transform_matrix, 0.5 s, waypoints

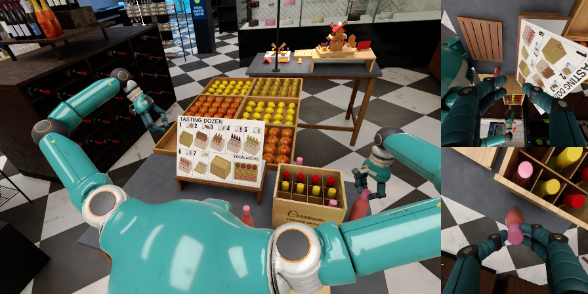R 425 -461 236, -1 0 -100, 86 51 -1, 17, tips 0 -18 144, 12 15 146, -12 16 146. L 436 315 427, 1 -49 -87, 100 1 1, 26, tips 0 22 146, 12 -21 147, -12 -21 147. Base. Camera -211 -205 902, 73 31 -61, 31 -94 -11
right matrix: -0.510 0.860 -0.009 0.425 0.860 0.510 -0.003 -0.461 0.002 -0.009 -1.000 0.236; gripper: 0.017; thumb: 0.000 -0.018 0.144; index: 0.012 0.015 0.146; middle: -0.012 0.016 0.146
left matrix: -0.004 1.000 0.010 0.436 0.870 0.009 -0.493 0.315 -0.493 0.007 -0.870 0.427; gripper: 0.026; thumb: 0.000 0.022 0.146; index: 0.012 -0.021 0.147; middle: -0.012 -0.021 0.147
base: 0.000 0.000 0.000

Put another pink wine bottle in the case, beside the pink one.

right matrix: -0.560 0.829 -0.008 0.422 0.829 0.560 -0.002 -0.448 0.003 -0.008 -1.000 0.384; gripper: 0.002; thumb: 0.000 0.006 0.132; index: 0.012 -0.004 0.138; middle: -0.012 -0.005 0.137
left matrix: -0.004 1.000 0.010 0.435 0.870 0.009 -0.493 0.316 -0.493 0.007 -0.870 0.427
